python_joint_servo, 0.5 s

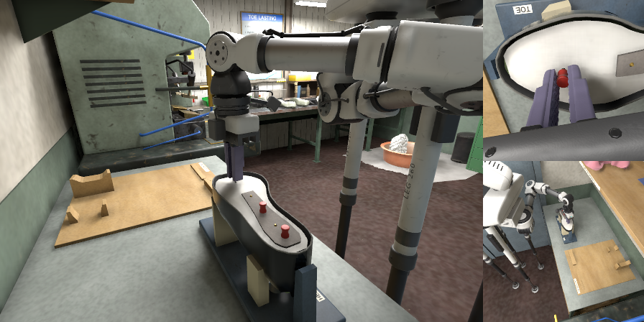R joints -100 101 74 131 -109 -94 -63, 529 183 173, 0 0 -100, -50 87 0, 11. Torso joints 660. Base. Camera 527 656 366, -3 -94 -34, -100 4 -3
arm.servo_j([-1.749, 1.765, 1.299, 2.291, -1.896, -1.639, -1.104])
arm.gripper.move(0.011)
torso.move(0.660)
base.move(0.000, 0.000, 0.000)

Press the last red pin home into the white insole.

arm.servo_j([-1.746, 1.747, 1.334, 2.301, -1.860, -1.623, -1.109])
arm.gripper.move(0.000)
